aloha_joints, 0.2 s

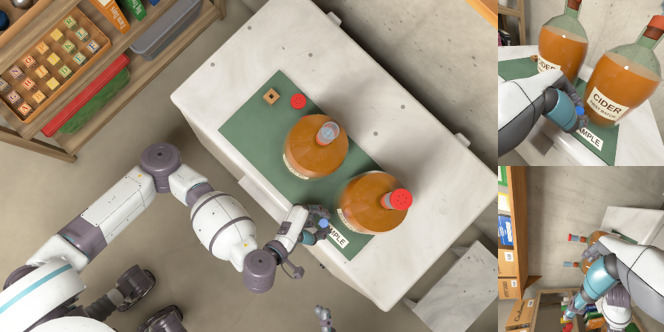R joints 76 37 18 143 76 -85 132, 557 -208 397, 30 94 17, 89 -21 -41, 119, tips 21 -14 152, 30 130 154, 6 130 155. L joints 95 15 -61 116 4 -108 129, 777 -102 80, 61 -46 -64, -61 -80 0, 8, tips 22 -36 153, 24 -75 154, 9 -55 80. Torso joints 274. Base. Camera 617 33 1403, 7 9 -99, 79 -61 0
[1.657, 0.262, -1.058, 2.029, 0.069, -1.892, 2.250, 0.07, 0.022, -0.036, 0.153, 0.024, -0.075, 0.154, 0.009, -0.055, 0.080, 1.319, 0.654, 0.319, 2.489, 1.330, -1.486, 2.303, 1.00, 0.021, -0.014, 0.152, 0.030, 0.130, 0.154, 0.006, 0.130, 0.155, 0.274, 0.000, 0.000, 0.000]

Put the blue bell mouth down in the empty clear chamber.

[1.709, 0.259, -1.004, 2.045, 0.125, -1.941, 2.211, 0.00, 0.022, -0.041, 0.152, 0.025, -0.070, 0.153, 0.009, -0.056, 0.079, 1.317, 0.654, 0.320, 2.490, 1.330, -1.486, 2.302, 1.00, 0.021, -0.014, 0.152, 0.030, 0.130, 0.154, 0.006, 0.130, 0.155, 0.275, 0.000, 0.000, 0.000]
